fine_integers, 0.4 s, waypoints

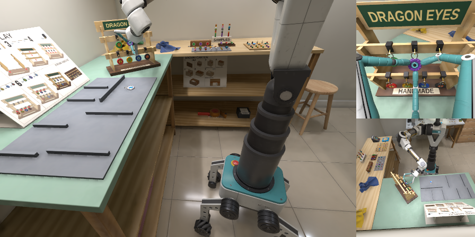R 781 -252 961, 69 -58 -43, -72 -51 -48, 28, tips 0 -21 166, 18 10 166, -17 10 166. Base. Camera 145 608 1143, 31 -75 -58, -93 -35 -5
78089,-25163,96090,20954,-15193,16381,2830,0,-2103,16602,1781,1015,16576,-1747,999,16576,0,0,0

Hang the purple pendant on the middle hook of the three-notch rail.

78181,-25274,95961,20880,-15143,16476,1345,0,-960,16036,680,115,15876,-747,99,15976,5,-8,1
